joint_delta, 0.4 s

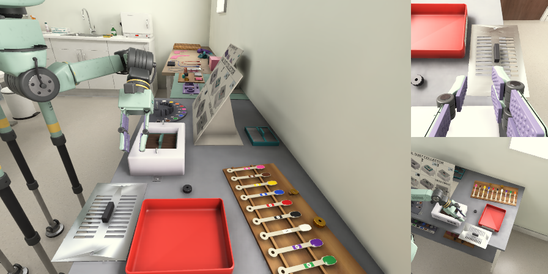R joints -65 93 77 130 66 56 18, 613 -164 122, 11 -68 -72, -99 -16 0, 32. Torso joints 594. Base. Camera 830 -598 415, -6 86 -50, 99 10 5

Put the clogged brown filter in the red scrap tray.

R404462456433421619641500
